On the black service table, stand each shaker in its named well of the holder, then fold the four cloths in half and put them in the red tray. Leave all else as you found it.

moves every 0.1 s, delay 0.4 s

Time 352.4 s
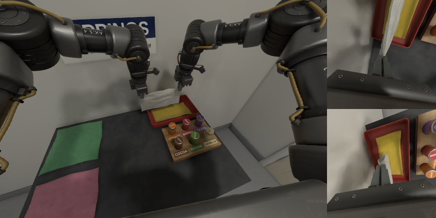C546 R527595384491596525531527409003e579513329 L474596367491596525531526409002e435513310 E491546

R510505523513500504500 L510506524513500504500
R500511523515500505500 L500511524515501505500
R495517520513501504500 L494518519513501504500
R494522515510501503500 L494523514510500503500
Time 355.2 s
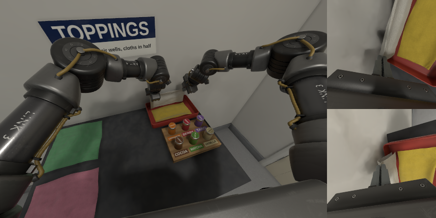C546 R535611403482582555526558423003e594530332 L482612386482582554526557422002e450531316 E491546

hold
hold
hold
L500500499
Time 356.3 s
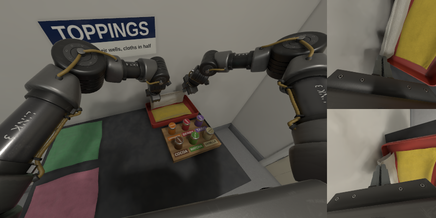C546 R536614400482584552527555421003e595531331 L483614383483584551527554420002e450532316 E491546

R505508486494500498500 L505509486494500498500
R505509487494500498500 L504510487494500498500
R504510487494500498500 L504510488494500498500
R504511488494500498500 L503510488494500498500
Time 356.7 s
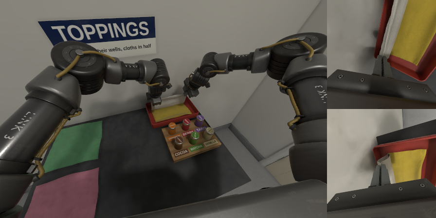C546 R538618395485588545528547416003e595531332 L485618377486588544528547416002e449533316 E491546

R504511488494500498500 L503511488494500499500
R503511489494500498500 L504512488494500499500
R503512489494500498500e496500501 L504512488495500498500
R504512489495500498500 L503512489495500498500
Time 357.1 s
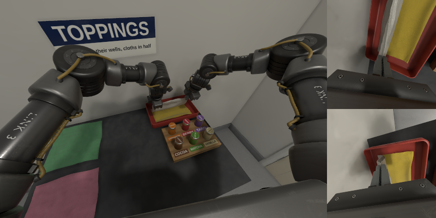C546 R540622390487592538529540413003e595532332 L487622373488592537529539413002e448536317 E491546

R503512489495500498500 L503512489494500498500
R503512489494500498500 L503512490494500498500
R504513490494500498500 L504512490495500498500
R504513490495500498500 L503513490495500498500
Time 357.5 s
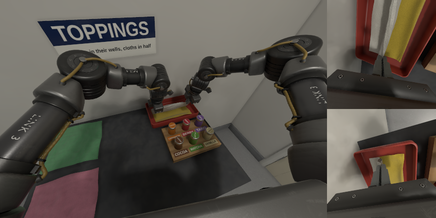C546 R541626385490595530530532410003e593533332 L488627368490595530530532410002e448539317 E491546

R503512490495500498500 L503513490494500498500e502505500
R503511491495500498500 L503511491495500498500e502504500
R503510492495500499500 L503509492496500499500e501508501
R502508494496500499500 L502507494497500499500e500507501
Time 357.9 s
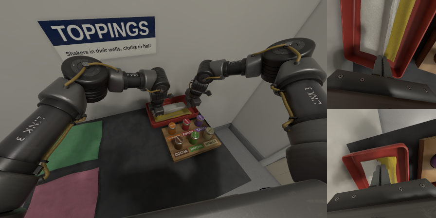C546 R543632380493597522531523408003e592536333 L490632363493597522531523408002e447543318 E491546

R501505496 L501506496498500499500e501502500
R500503498 Le500501500
hold
hold
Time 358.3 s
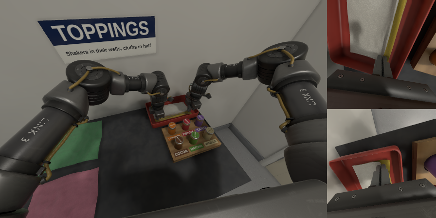C546 R544637377495599515531516407003e591538334 L491637360495599516531517406002e448545318 E491546

hold
hold
R500500500500500500526 L500500500500500500526
hold
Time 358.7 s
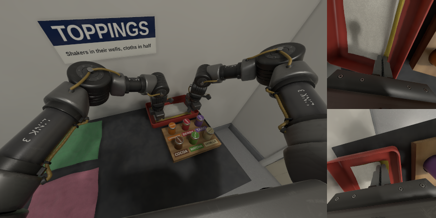C546 R544637377495599515532516406003e590538334 L491637359495599515531516406002e448545318 E491546

hold
hold
hold
hold
hold
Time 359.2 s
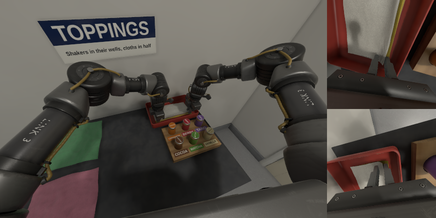C546 R544637377495599515532516406029e590538334 L491637359495599515531516406029e448545318 E491546

hold
R500490499499500500500 L500490499499500500500
R499479499498500499500 L499479499498499499500
R498469499497500499500 L498469499497499499500
R496464499496500499505 L496464498496500499505
R493462498496500499500e489474496 L493463497496500499500e494469495
R488466496496500498509 L488466496496500499509e490467494
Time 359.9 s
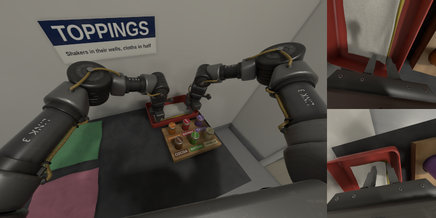C546 R544634376495599514531515406029e590535334 L491635359495599514532515406028e447543318 E491546

R480474490497502498500 L478474495496503499500
R472483484497505499503 L469483494497506499500
R468491481498507499500 L464491494498507499503
R466495480498508500500 L463494494498508500504
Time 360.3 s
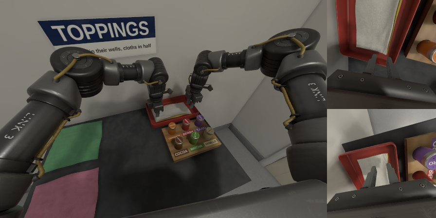C546 R542619376497600509532510406038e586525332 L489620358497600509532509406035e444530316 E491546

R467497478498509500500 L464496494498508500500
R468497478499509500503 L465497494499508500500
R468498479499508500500 L465498495499508500500
R467498479499508500500e475498501 L465498495499509500503
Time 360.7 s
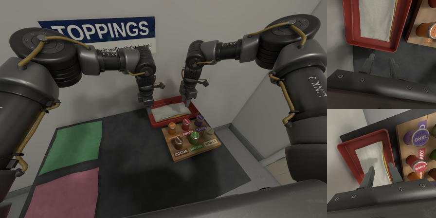C546 R528612368499600505523505403041e578522333 L474613356499600505523505403041e430525315 E491546

R467498479499509500500e474498500 L466499495499509500500
R468498479499509500503e474500500 L466499495499508500500
R468499479498508500500e474500499 L467499495499508500500
R468499479499508500500e472497497 L468498495499508500503
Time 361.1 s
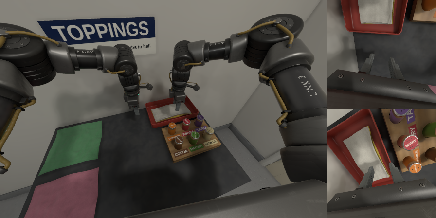C546 R514612359500600504510504401044e568522334 L459612353500600504510504401044e415523312 E491546

R467499479499508500500e471498496 L468499495499508501500e479494490
R467499479499508500500e472500496 L468499495499508501500e481494490
R467500479499508501500e471502496 L469500495499509500500e480496489
R468500480499508501503e471498493 L471500496499509500500
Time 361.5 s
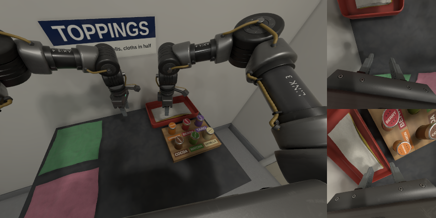C546 R501611351500600502498502400047e556522333 L446611351500600502499502400047e403522308 E491546

R470499482499508500500 L472499496499507500500
R473499484499507500500 L475499496499506500503
R480500487500505500500 L482500497499505500500
R487500492500503501500 L488500498500503501500
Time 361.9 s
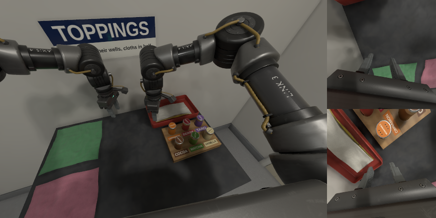C546 R487611342500600501486501401047e543521331 L432611349500600501486501401047e395520303 E491546

R494500496 L494499499500502501500
hold
R500500500500500500500 L501500500
hold
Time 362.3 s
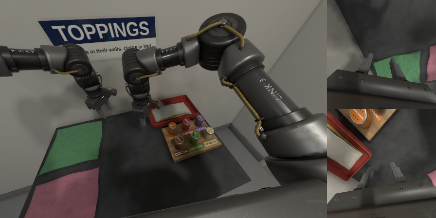C546 R477611335501600500477500403050e535522329 L423611348501600500477500403050e390520300 E491546

hold
hold
B500500503
B500500513
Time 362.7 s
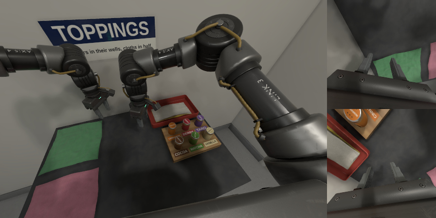C546 R475611335500600500476500403050e534522329 L422611348500600500476500403050e389520300 E491546

B500500527
L498500499 B500500540
L497500499 B500500552
R498500499 B500500561
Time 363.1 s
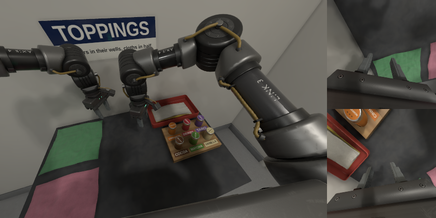C546 R475611335500600500476500403050e535522328 L422611348500600500476500403050e390520301 E491546

L499499499500499500500 B500500568
B500500572
B500500572
B500500572
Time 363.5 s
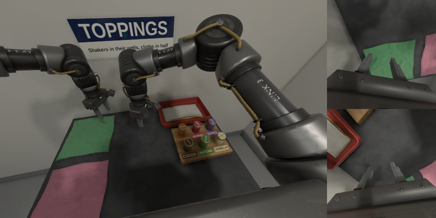C546 R475611335500600500476500403050e534522328 L422611348500600500476500403050e389520300 E491546

B500500567
B500500560
B500500551
B500500539
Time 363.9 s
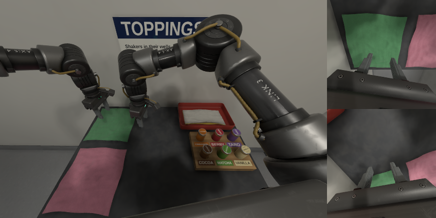C546 R475611335500600500476500403050e534522329 L422611347500600500477500403050e389520300 E491546

L502500500 B500500526
R502500500 B500500513
L503500501500501500500
hold
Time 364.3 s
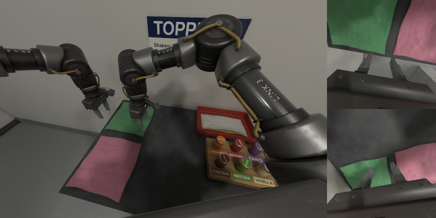C546 R475611335500600500476500403050e534522329 L422611348500600500477500403050e390520300 E491546

R501500500
hold
hold
R502502507 L502502507
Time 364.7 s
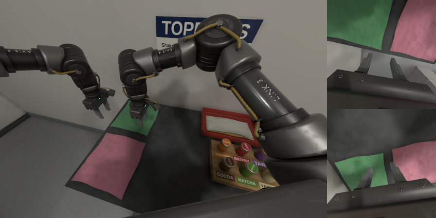C546 R476611335500600500476500403050e534522329 L422611348500600500476500403050e389520300 E491546

R504505515 L505505515
R506509522 L507509522
R508512525 L507512527
R508513526 L507513528
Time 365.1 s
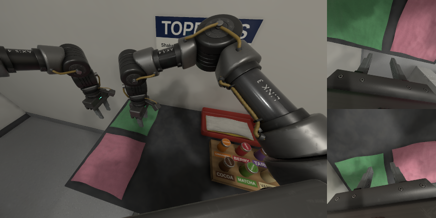C546 R476611336500600500476500403050e535523329 L422611349500600500476500403050e391520301 E491546

R507514525 L508513526
R507515524 L507515526
R507517524 L507517525
R506520522 L506520523501501500500
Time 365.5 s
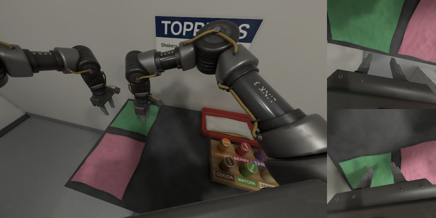C546 R479617347500600500476500403050e535526330 L426617361500600499476499403050e399525307 E491546

R505522520 L506522522
R504524518 L505524519
R504525515501501500500 L504525515
R503526510 L503525510e517531506
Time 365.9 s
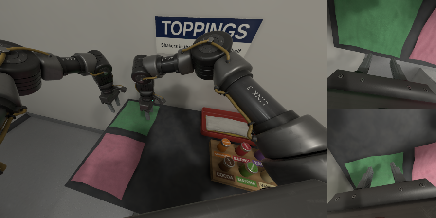C546 R482625357500600500476500403050e535533332 L428625371500600500475500403050e411533313 E491546

R502524506 L502523507
R500518503500500500500 L500519503
R500512501 L500512501
L500506500
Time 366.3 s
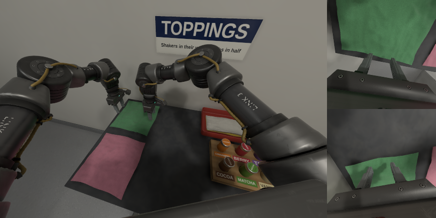C546 R483636363500600500475500403050e532541333 L430635377500600500475500403050e420545317 E491546

R501501499
hold
hold
hold
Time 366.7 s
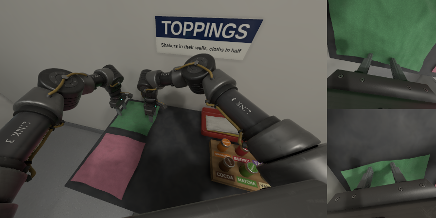C546 R483640363500600500475500403050e531546333 L430640378500600500475500403050e423551318 E491546

R499501499 L500501499
R499502498 L500502498
R500503498 L500503498
R500503499 L500503499
R500503500 L500503500
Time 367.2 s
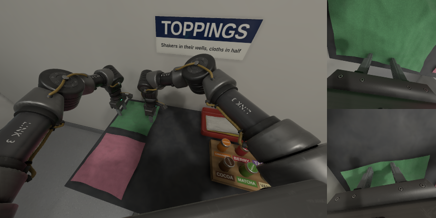C546 R483641363500600500475500403050e532546333 L430641378500600500475500403050e422551318 E491546

R500502500 L500503500
R500502500 L500503500
R500503500 L500504500500500500497
L500504500500500500509
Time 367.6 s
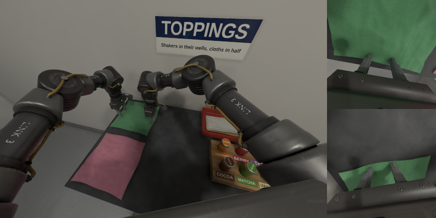C546 R483642363500600500475500403050e532547333 L430642377500600500475500403050e422552318 E491546

hold
R500503500
L501503500
R500504500
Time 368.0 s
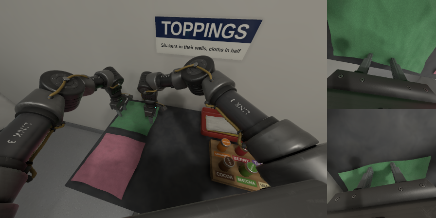C546 R483642363500600500475500403050e531547333 L430642378500600500475500403049e422552319 E491546

hold
R500503500
R500503500500500500490 L500504500500500500491
R500503500500500500490
R500503500500500500490
R500503501500500500490
L501503501
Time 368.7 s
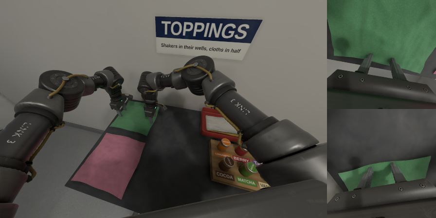C546 R483642363500600500475500403050e531547333 L430642378500600500475500403049e422552318 E491546

R501503501500500500509
L501504501
hold
R500503500499500500490 L501504501500500500490
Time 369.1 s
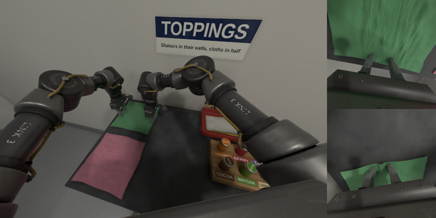C546 R483642363500600500475500403032e531547334 L430642378500600500475500403041e422552319 E491546

R500504500
hold
L500503501
R500503500500500499490 L500504501500500499490
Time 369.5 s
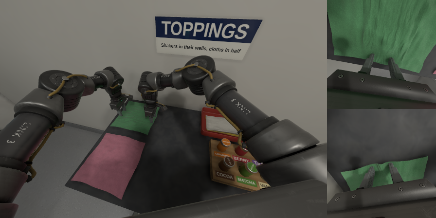C546 R483642363500600500475500403041e532547334 L430642378499600500475500403041e422552319 E491546

hold
hold
R500504501
R500504501500500500490 L500503501500500500490
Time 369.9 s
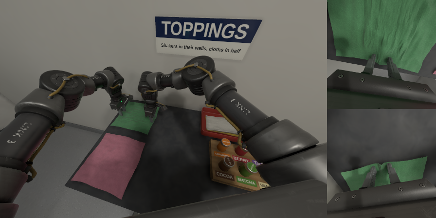C546 R483642363500600500475500403023e531547333 L430642378500600500475500403023e422552319 E491546

hold
L500504501
R500503501
R500503501500500500493 L500504501500500500493
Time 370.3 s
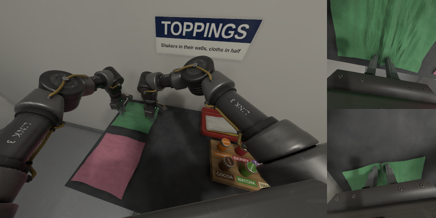C546 R483642363500600500475500403014e531547333 L430642378500600500475500403014e422552319 E491546

R500503501500500500493 L500504501500500500493
hold
R500504501
hold
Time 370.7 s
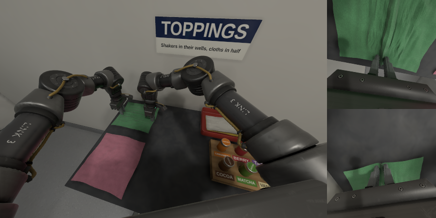C546 R483642363500600500475500403004e531547333 L430642378500600501476501403006e422552319 E491546

hold
R500503501
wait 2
R500504501
L500503501
hold
R500503501 L500504501499500500495
hold
R501504501499500500495 L500504501500500500500
hold
R500503501500500500500
hold
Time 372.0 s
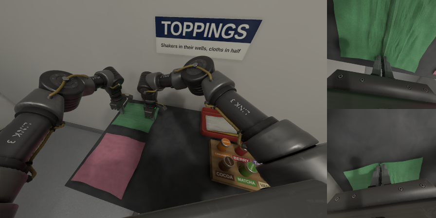C546 R483642363500600500475500403004e531547333 L430642378500600500476500403002e423552319 E491546

hold
hold
R500498501 L500498500
R501491501 L500491500
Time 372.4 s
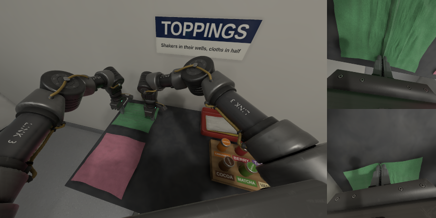C546 R483642363500600500475500403003e531547333 L430642378500600500476500403002e422552319 E491546

R501483501 L499483501
R500477499 L500477500
R500476498 L500475499
R500476500 L500476499500501500500
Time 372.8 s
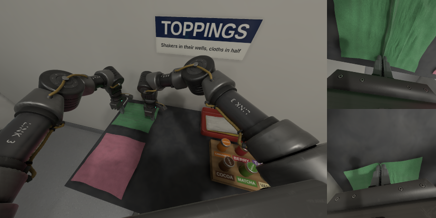C546 R484639363500600500475500403003e532546333 L430639377500600500476500403002e422550318 E491546

R500476500 L500476500
R500476500 L499476500
R501476500 L500476500
R501476500 L500476500
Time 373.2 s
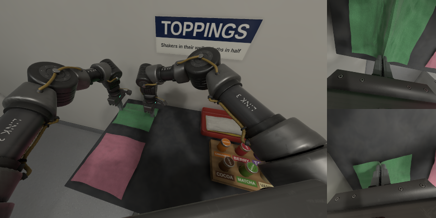C546 R483629363500600500475500403003e533539333 L430629377500600500475500403002e421544317 E491546

R500477500500501500500 L500477499
R500477500 L500476500
R500476500 L500477500
R500476499e498481494 L500476500500501500500
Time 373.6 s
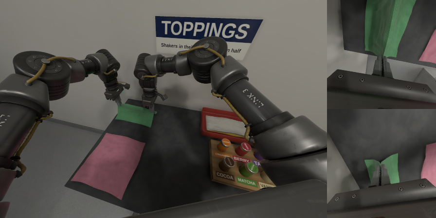C546 R483620363500600500475500403003e534533332 L430620377500600500475500403002e421537317 E491546

R500476499e498478492 L500476499
R500477498e498479492 L499476498
R499480493500501500500e500482493 L498480493
R497484486 L496483487500501500500e481479490
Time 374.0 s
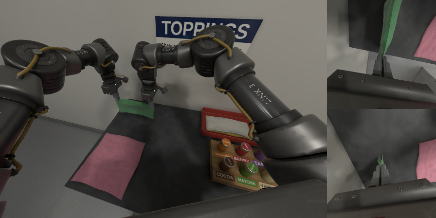C546 R483608363500600500475500403003e534526330 L430608377500600500474500403002e422531315 E491546

R495488481 L494488481e473477487
R494491479 L494491478e471481487
R494494478 L494494477e472488488
R495496477e501488495 L494496478e473490487
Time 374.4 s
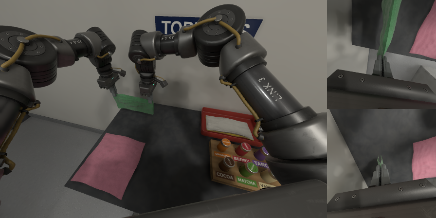C546 R482601360500600500474500404003e534517327 L429601374500600500473500404002e419523313 E491546

R495497477e501488494 L494497477e475489486
R495497476 L494497476e478487485
R494498476 L494498476e479490486
R494499477 L494499477e480494488
